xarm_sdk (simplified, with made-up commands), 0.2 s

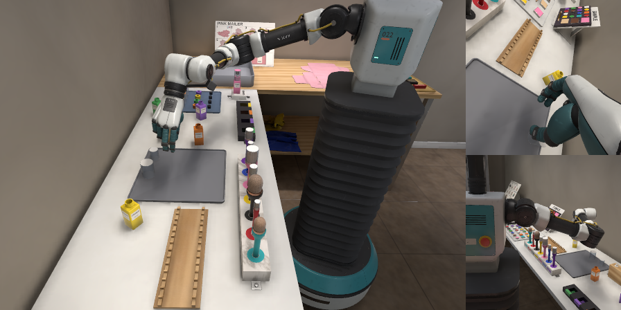R 448 -574 155, -5 -14 -99, 98 20 -8, 42, tips 15 18 125, 24 75 126, 6 75 125, -10 40 66, -21 39 60. Base. Camera 1081 -175 620, -78 -25 -57, -33 94 3
arm.set_servo_cartesian([447.6, -573.5, 155.1, -175.4, 7.5, 102.3])
arm.set_gripper_position(370)
arm.move_thumb(15.3, 18.5, 124.6)
arm.move_index(23.9, 75.4, 125.9)
arm.move_middle(6.5, 75.2, 125.5)
arm.move_ring(-9.8, 40.3, 65.8)
arm.move_little(-21.3, 38.9, 59.6)
base.move(0.0, 0.0, 0.0)

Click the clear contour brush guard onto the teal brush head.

arm.set_servo_cartesian([425.8, -620.5, 134.3, -176.3, 4.4, 97.7])
arm.set_gripper_position(373)
arm.move_thumb(15.5, 18.1, 124.7)
arm.move_index(24.1, 75.3, 125.7)
arm.move_middle(6.4, 75.1, 125.6)
arm.move_little(-21.1, 39.0, 59.1)
